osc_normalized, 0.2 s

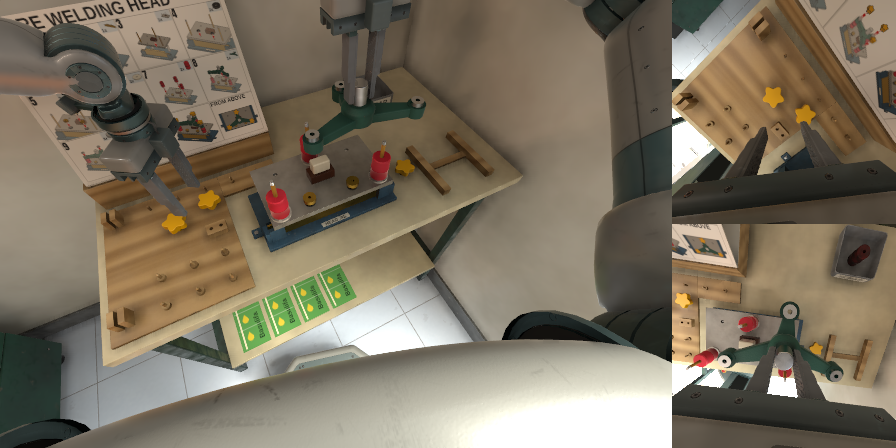R 594 -154 232, 0 0 -100, 25 -97 0, 31. L 518 214 103, 0 -1 -100, 96 -29 0, 61. Base. Camera 125 -14 548, 51 -11 -85, -20 -98 0

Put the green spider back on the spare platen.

[-0.119, 0.150, 0.072, 0.000, 0.000, 0.000, 1.00, -0.004, 0.201, -0.110, -0.010, 0.003, 0.129, 0.04, 0.000, 0.000, 0.000]
